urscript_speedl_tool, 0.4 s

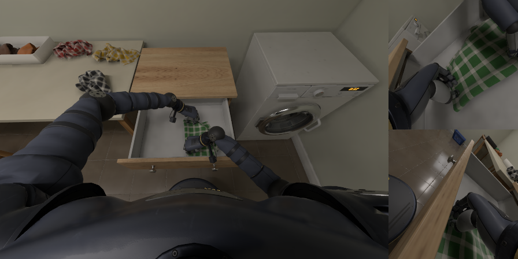R -12 693 230, -1 100 1, -100 -1 0, 6, tips 15 36 124, 21 56 125, 4 57 125, -13 58 121, -27 60 109. L -16 694 422, 1 100 0, -100 1 -1, 12, tips 15 -33 124, 21 -60 125, 4 -60 125, -13 -61 122, -27 -63 110. Base. Head 0 62. Camera 1378, 0 88 47, 100 0 0

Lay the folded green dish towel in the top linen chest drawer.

speedl(in_tool([0.000, 0.001, -0.002, 0.00, 0.00, 0.00]), a=5) # right
rq_move(255) # right
set_thumb([0.002, 0.031, -0.010]) # right
set_index([0.000, -0.020, -0.008]) # right
set_middle([0.000, -0.006, -0.003]) # right
set_ring([0.000, -0.015, 0.000]) # right
set_little([0.000, -0.015, 0.000]) # right
speedl(in_tool([-0.002, -0.001, -0.001, 0.00, 0.00, 0.00]), a=5) # left
rq_move(255) # left
set_thumb([0.003, -0.034, -0.010]) # left
set_index([0.000, 0.023, -0.008]) # left
set_middle([0.000, 0.017, -0.007]) # left
set_ring([0.000, 0.005, 0.000]) # left
set_little([-0.001, 0.006, 0.000]) # left
set_base([0.000, 0.000, 0.000])
set_head([0.00, 0.00])
